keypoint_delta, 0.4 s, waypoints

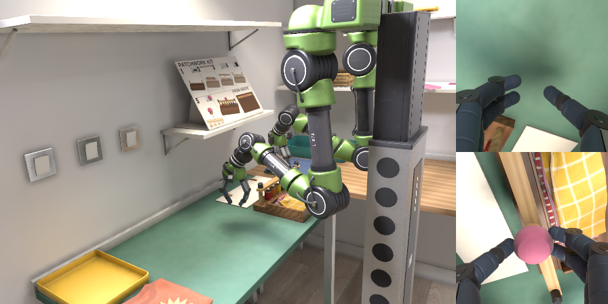R 193 513 1538, 2 100 -3, 66 -4 -75, 38, tips 0 -28 145, 12 27 146, -12 28 146. L -5 557 1271, -1 100 0, -96 -1 27, 27, tips 0 23 146, 12 -21 147, -12 -22 147. Base. Camera 670, -2 28 96, 100 6 0

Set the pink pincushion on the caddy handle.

R503501498511499487491500510t500512497i500489497m500489497 L500500500504500499495500501t500500500i500500500m500500500 B500500500
